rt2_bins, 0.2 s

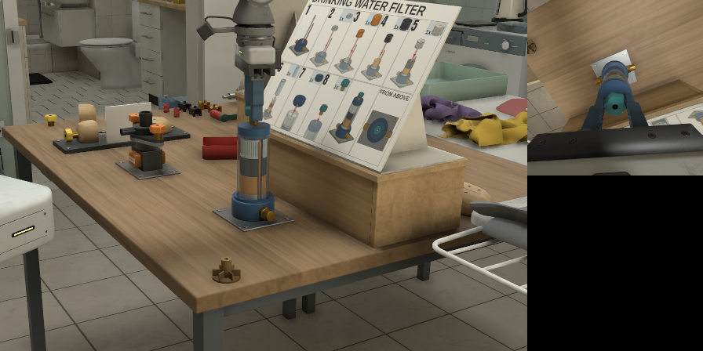R 422 436 201, 0 0 -100, -72 69 0, 32. Base. Camera 1132 -684 496, -50 81 -30, 85 53 1

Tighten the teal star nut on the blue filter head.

0 128 128 128 128 126 40 205 128 128 128
